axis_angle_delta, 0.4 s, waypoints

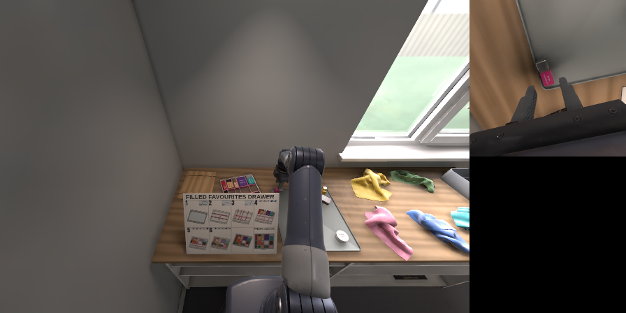R 652 -127 79, 0 1 -100, -100 -5 0, 40. Base. Camera 27 151 825, 77 -1 -64, -1 -100 0

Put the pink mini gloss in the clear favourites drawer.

position: 0.2 -0.7 -4.7; rotation: -0.72 -0.63 0.27 0.6
base: 0.0 0.0 0.0
